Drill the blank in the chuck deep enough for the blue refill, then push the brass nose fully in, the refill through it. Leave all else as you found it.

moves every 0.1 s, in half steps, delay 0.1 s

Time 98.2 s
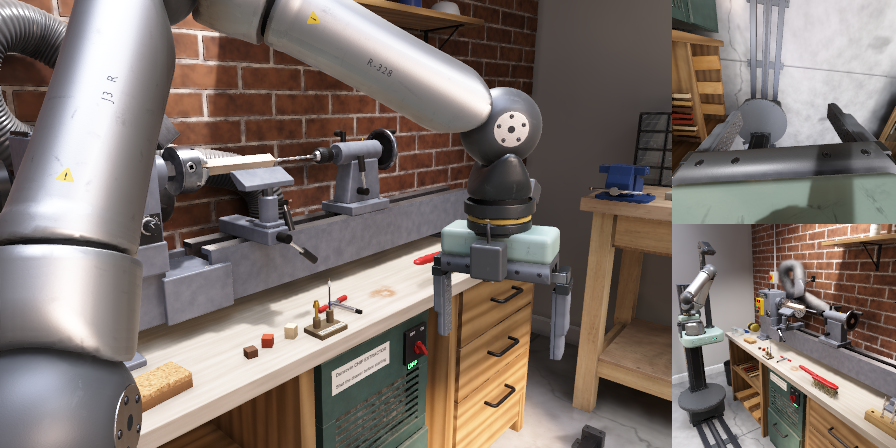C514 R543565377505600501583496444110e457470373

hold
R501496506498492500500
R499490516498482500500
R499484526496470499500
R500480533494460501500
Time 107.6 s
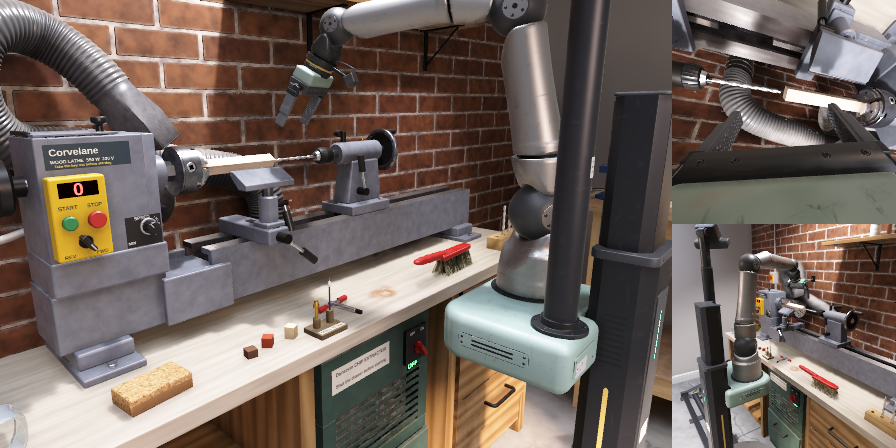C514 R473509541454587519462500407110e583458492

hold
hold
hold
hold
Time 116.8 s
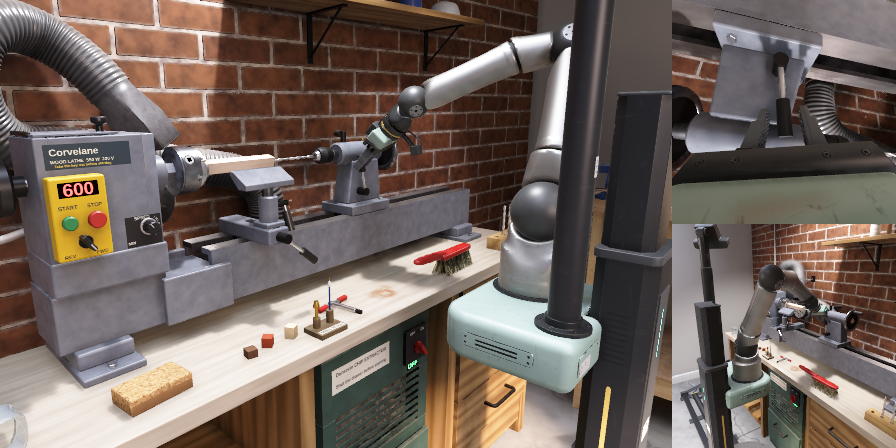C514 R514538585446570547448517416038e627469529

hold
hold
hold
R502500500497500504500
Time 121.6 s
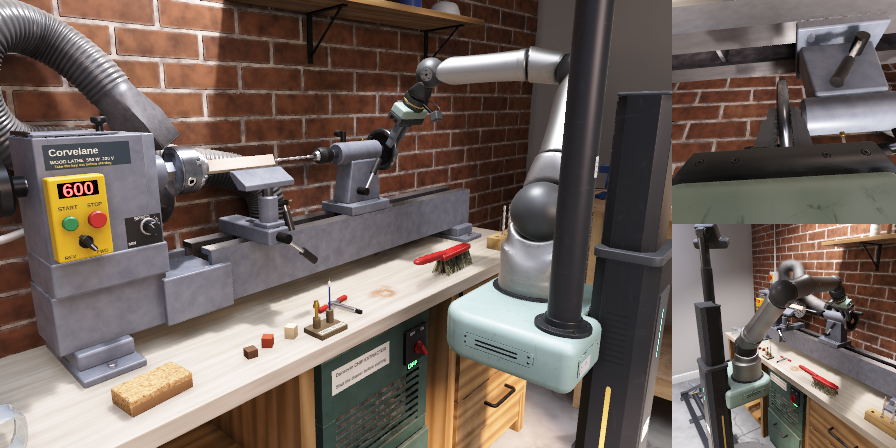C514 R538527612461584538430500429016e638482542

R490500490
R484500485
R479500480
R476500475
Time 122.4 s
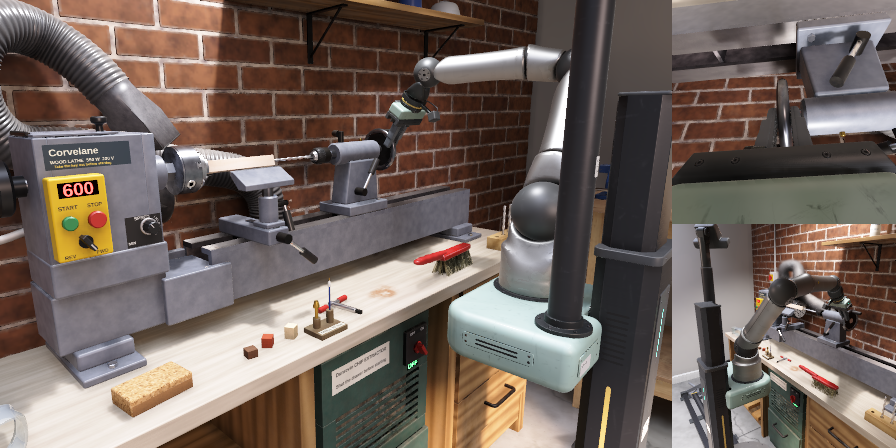C514 R537527611461584539429500429016e637480541

hold
hold
R471500470
R469500470
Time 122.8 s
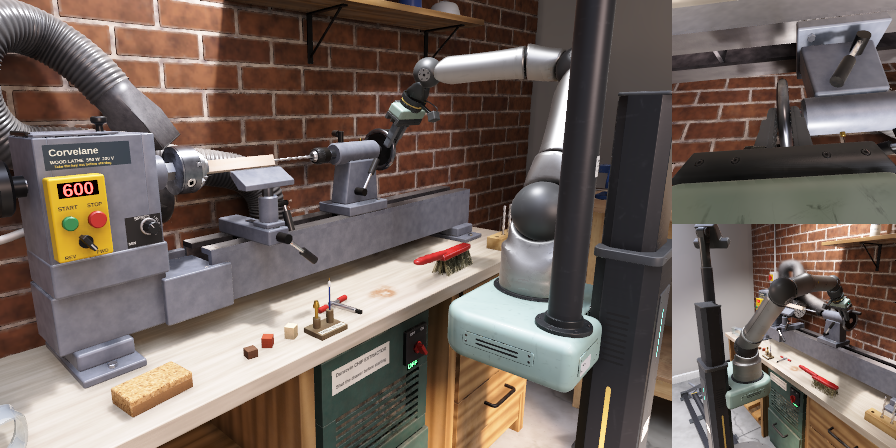C514 R537527611461584539429500429016e636480541

hold
R467500469
hold
hold
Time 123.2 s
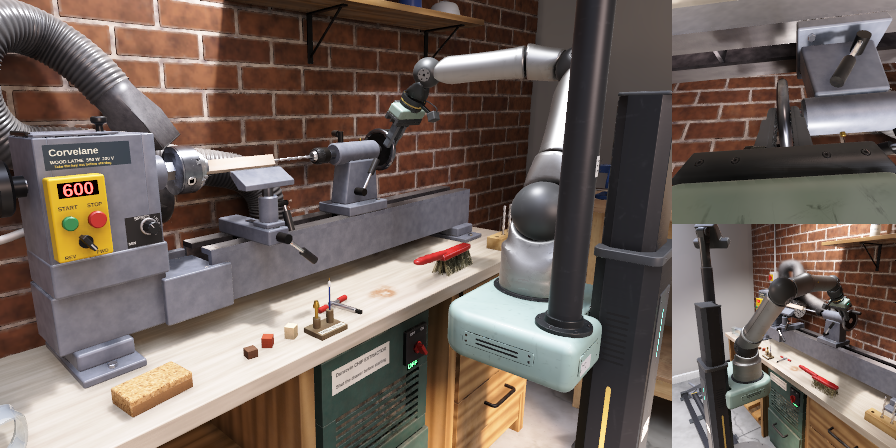C514 R537527611462584539429501429016e636480541

hold
R467500469
hold
hold
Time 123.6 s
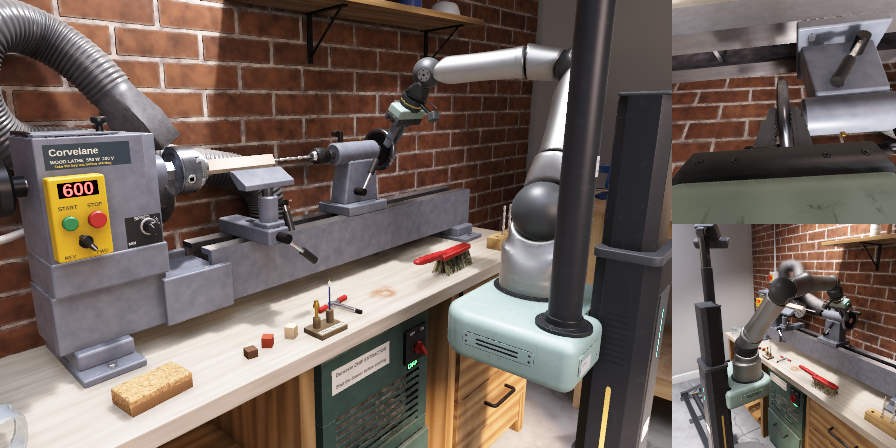C514 R536527611462584539429501429016e636480541

R467500467
hold
hold
hold
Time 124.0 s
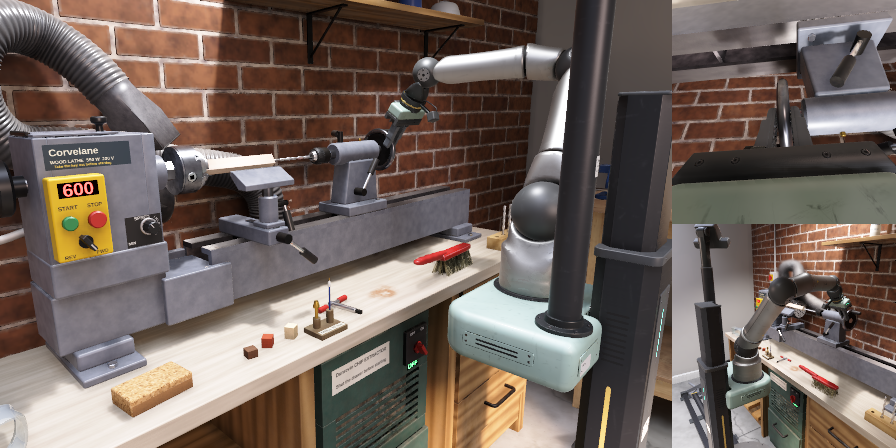C514 R536527610462584539429501430016e636479541

hold
hold
hold
R467500467
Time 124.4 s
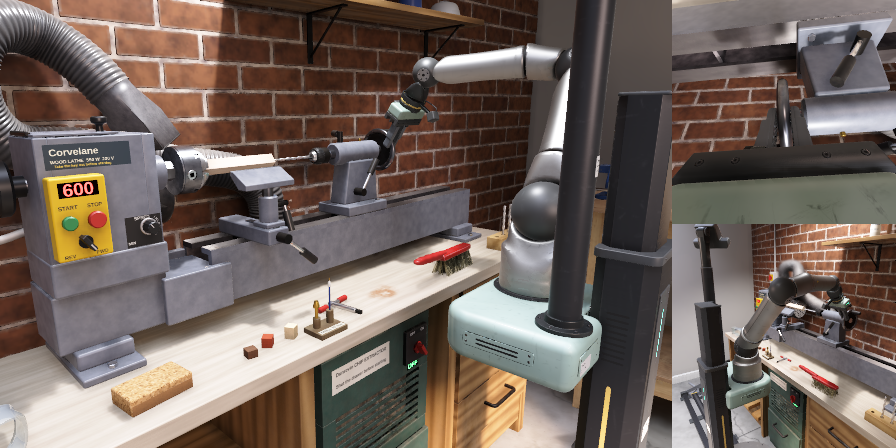C514 R536527610462584539429501429016e636479541

hold
hold
hold
R467500467
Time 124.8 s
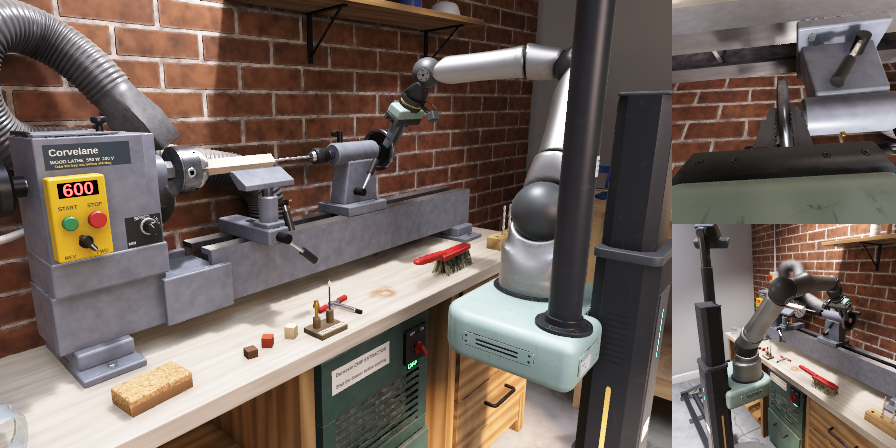C514 R536527610462584539429501429016e636479540

hold
hold
hold
hold
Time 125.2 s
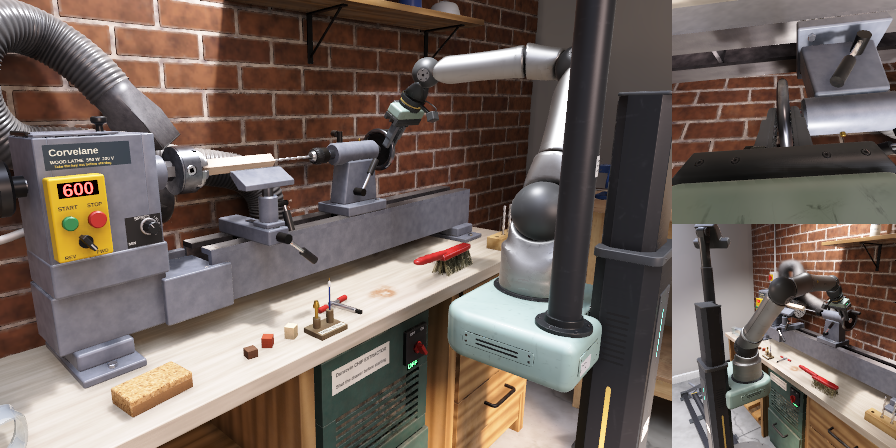C514 R536527610462584539429501429016e636479540

R467500467
hold
hold
hold
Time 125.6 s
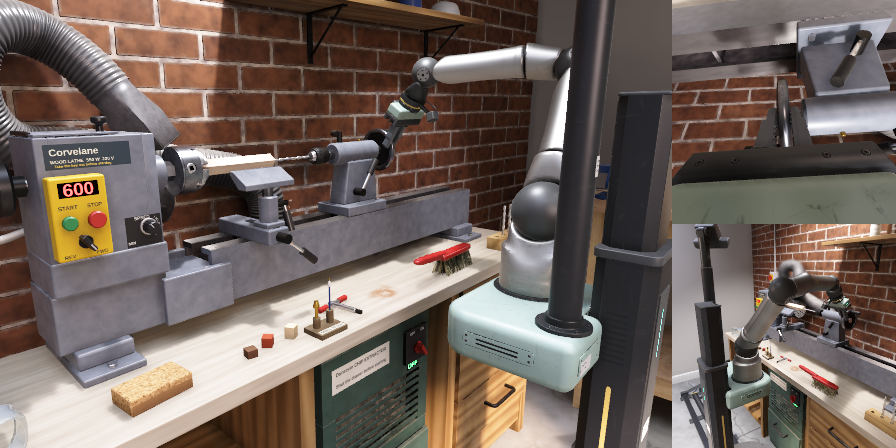C514 R536527610462584539429501430016e636479540

hold
R467500467
hold
hold
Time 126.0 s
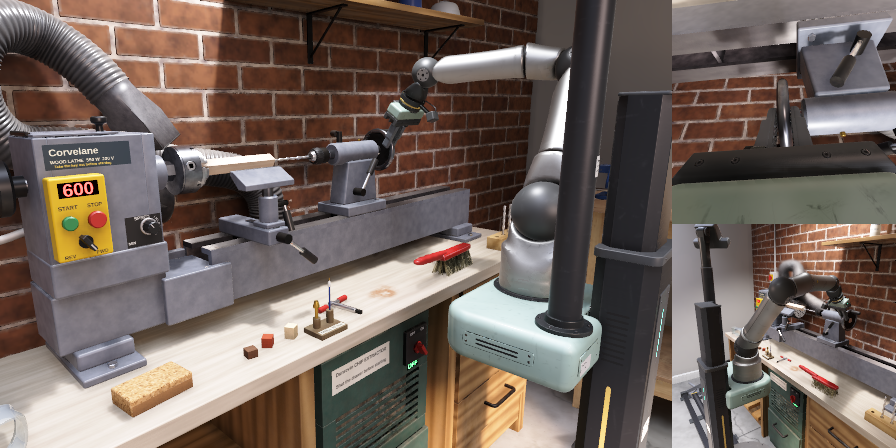C514 R536527610462584539429501429016e636479540

hold
hold
R467500467
hold
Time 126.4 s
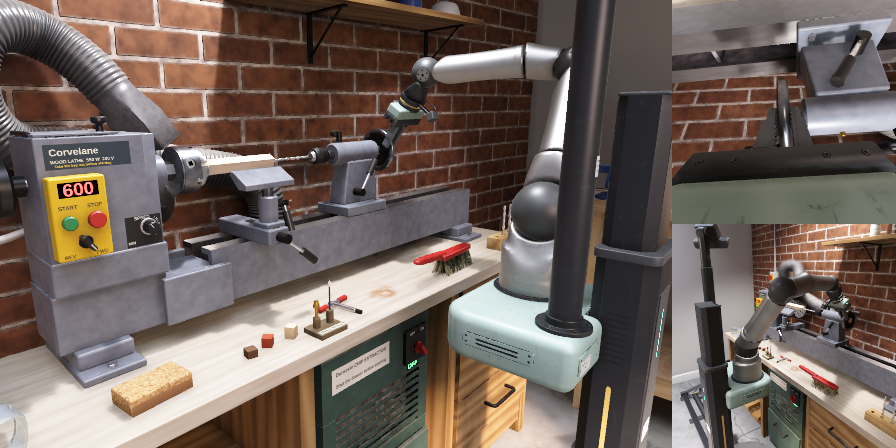C514 R536527610462584539429501429016e636479540

hold
hold
hold
R467500467
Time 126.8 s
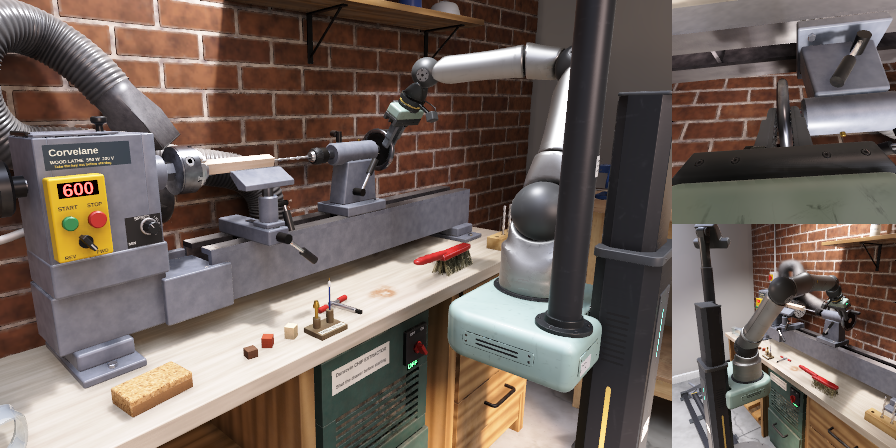C514 R535527610462584539429501430016e636479540

hold
hold
hold
hold
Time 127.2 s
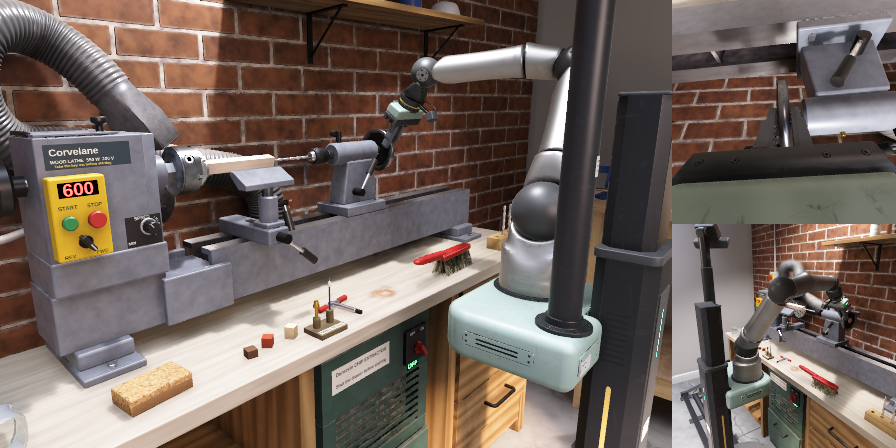C514 R535527609462584539429501430016e635479540

hold
R467500467
hold
hold
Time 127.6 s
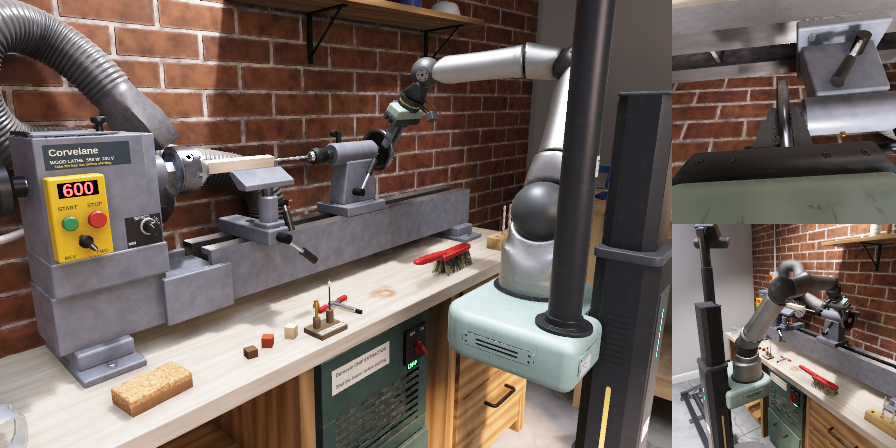C514 R535527609462584539429501430016e635479540

hold
R467500467
hold
hold
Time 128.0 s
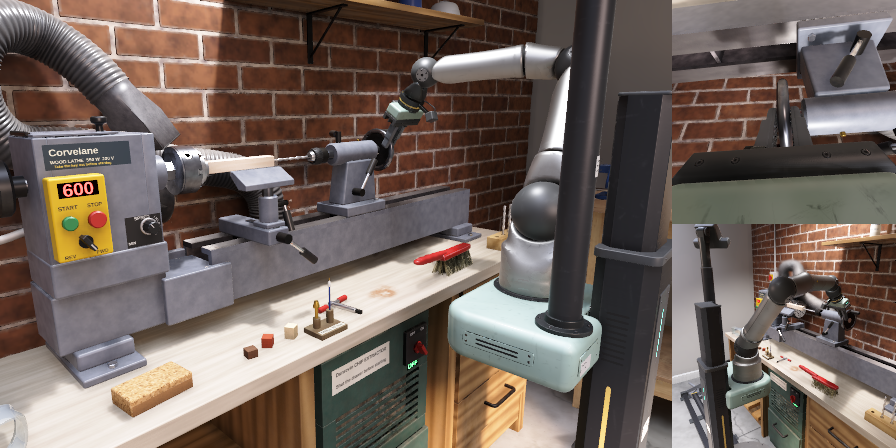C514 R535527609462584539429501430016e635479540

hold
R467500467
hold
hold
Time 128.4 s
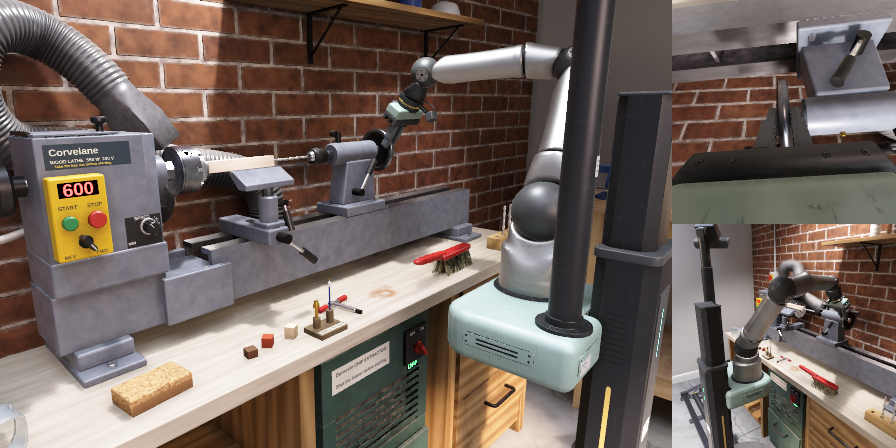C514 R535527609462584539429501430016e635479540

hold
R467500467
hold
hold
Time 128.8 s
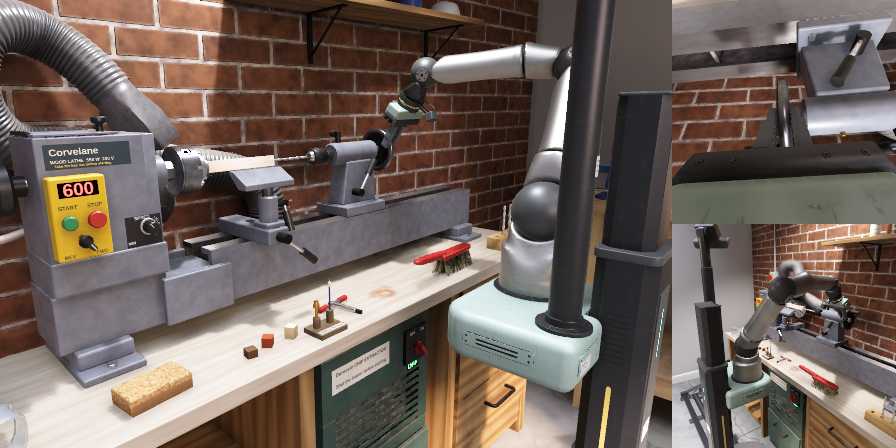C514 R535527609462584539429501430016e635479540

R467500467
hold
hold
R467500467
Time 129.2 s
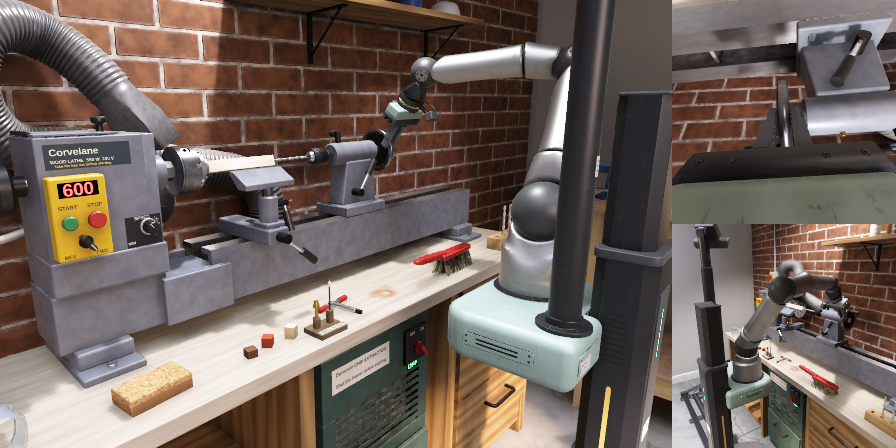C514 R535527609462584539429501430016e635479540

hold
hold
hold
R467500467
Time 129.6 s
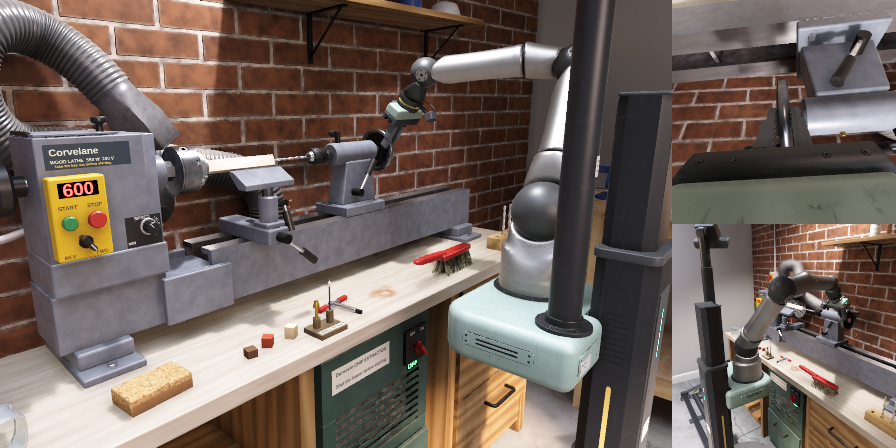C514 R535527609462584539429501430016e635479540

hold
hold
R467500467
hold
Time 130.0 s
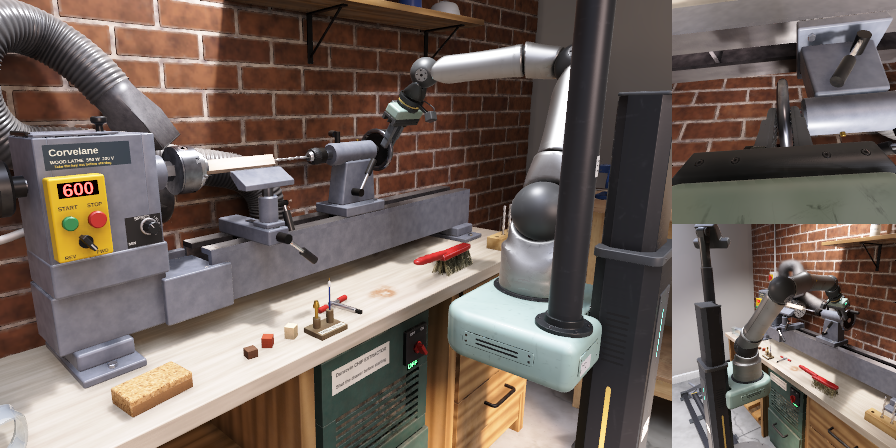C514 R534527608462584539429501430016e635479540

hold
hold
hold
R467500467
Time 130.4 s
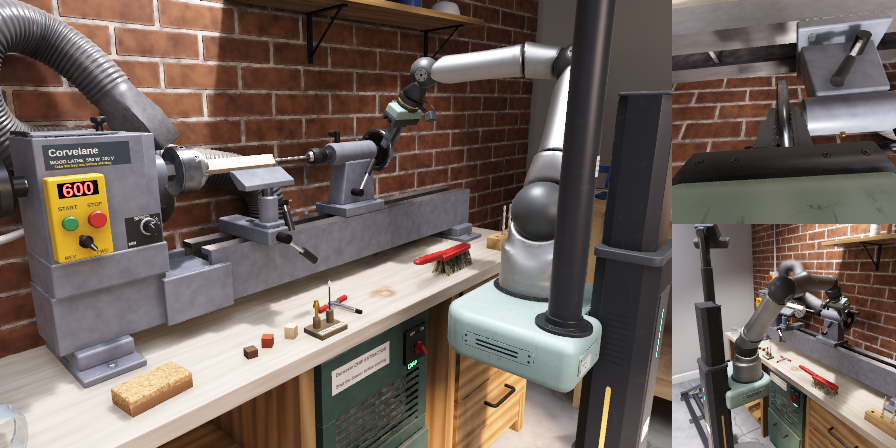C514 R534527608462584539429501430016e635478540

hold
hold
hold
hold
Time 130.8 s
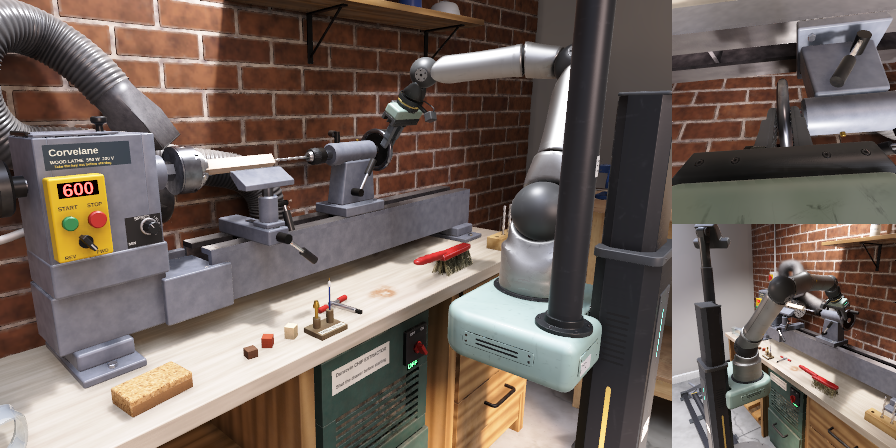C514 R534527608462584539429501430016e635478540

R467500467
hold
hold
hold
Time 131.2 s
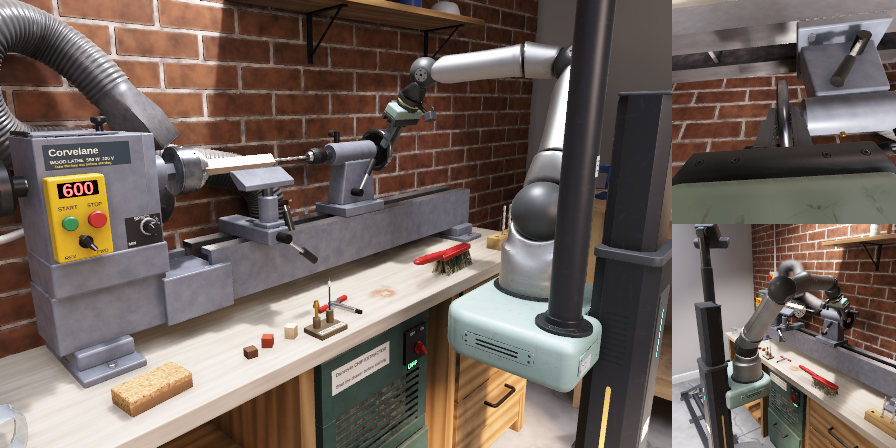C514 R534527608462584539429501430016e635478540

hold
R467500467
hold
hold
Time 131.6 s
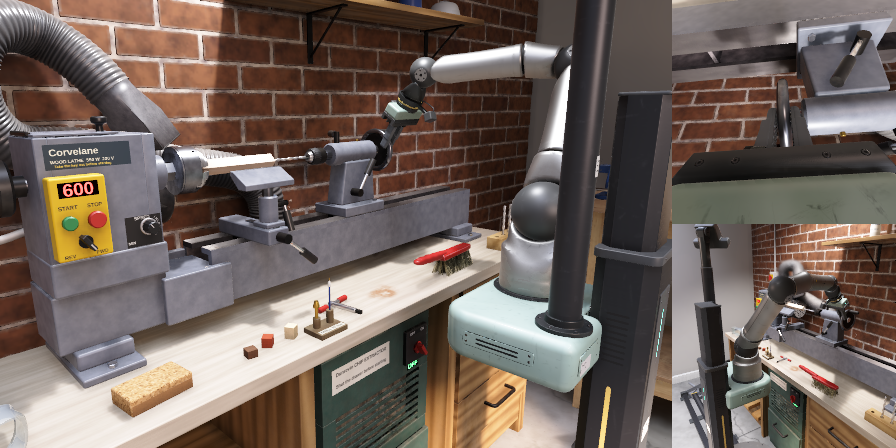C514 R534527608462584539429501430016e635478540

hold
hold
R467500467
hold
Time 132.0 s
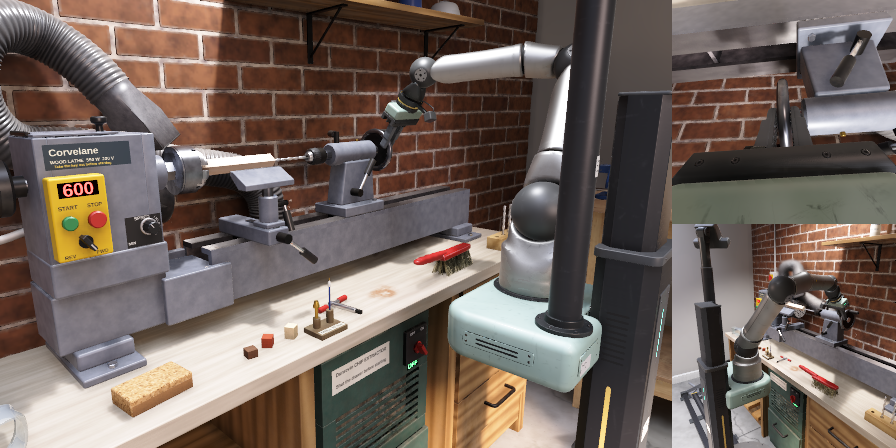C514 R534527608462584539429500429016e635478540

hold
hold
hold
R467500467498498500500
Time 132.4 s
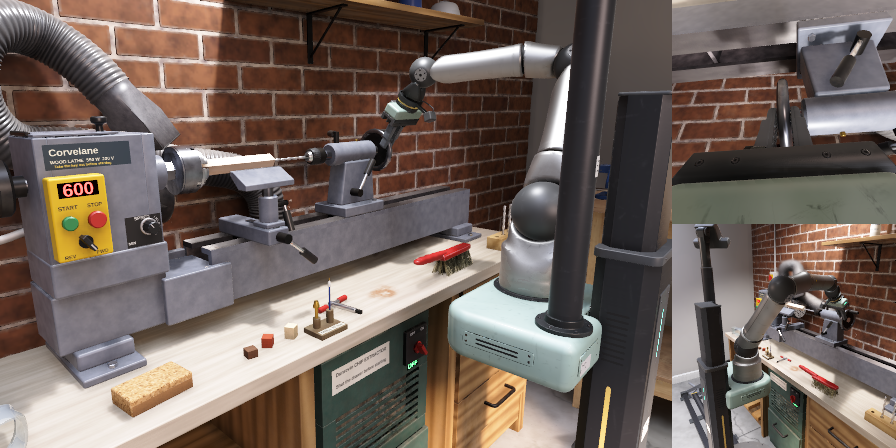C514 R534527608461584539429500429016e635478540

hold
hold
hold
hold
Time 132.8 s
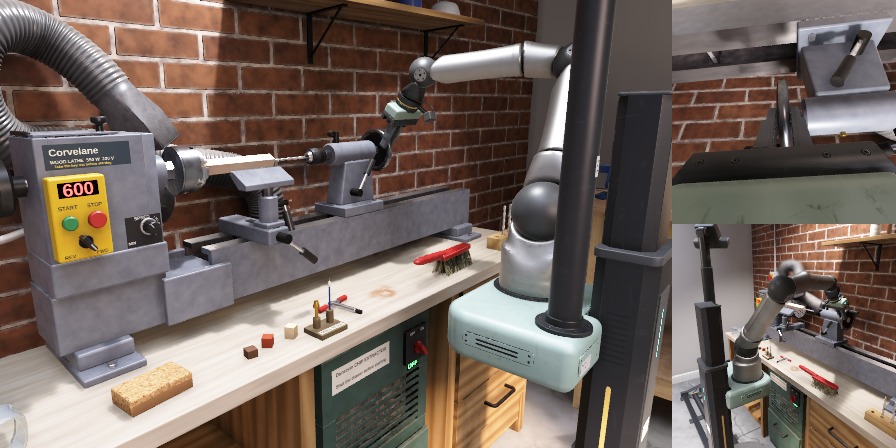C514 R534527608462584539429501430016e634478540

R467500467
hold
hold
hold
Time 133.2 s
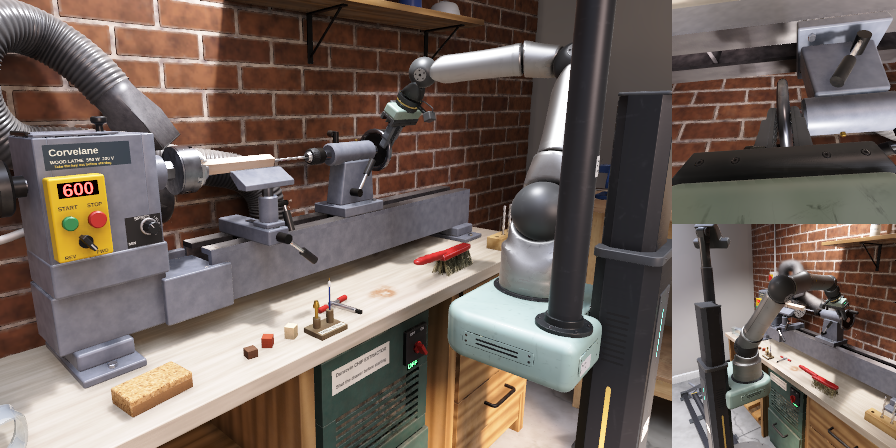C514 R533527607462584539429501430016e634478539

R467500467
Re491498502
hold
hold
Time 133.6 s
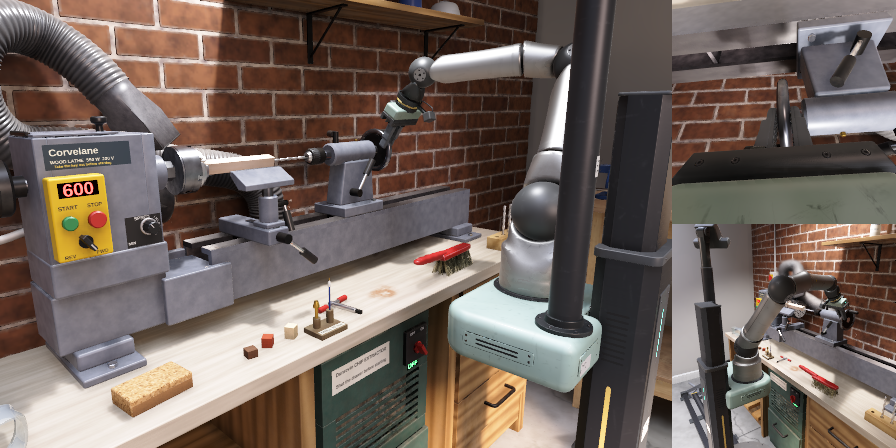C514 R533527607462584539429501430016e634478540

R467500467
hold
hold
R467500467
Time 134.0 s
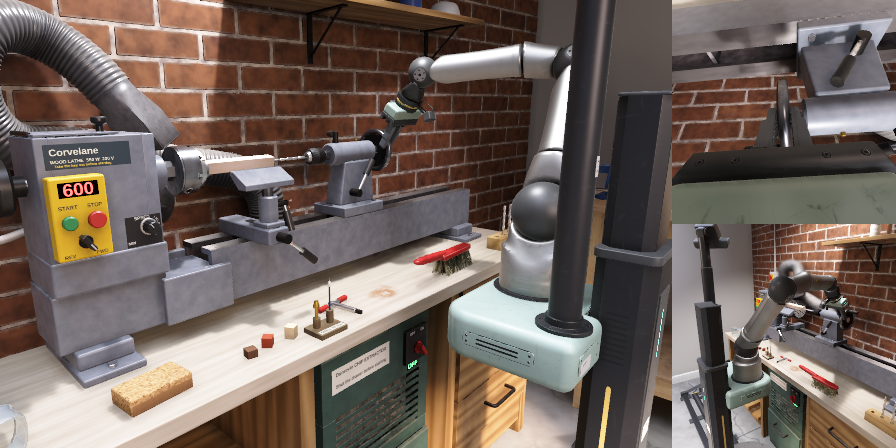C514 R533527607462584539429501430016e634478540

hold
hold
hold
R467500467
